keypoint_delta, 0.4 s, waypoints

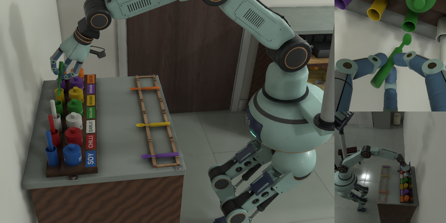R -324 587 1050, -54 84 9, -13 2 -99, 10, tips 0 -13 147, 12 6 146, -10 7 146. Base. Camera 776, 2 57 82, 100 -4 0

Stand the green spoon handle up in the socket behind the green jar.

R470510484502503491519512513t499509495i496498498m508490494
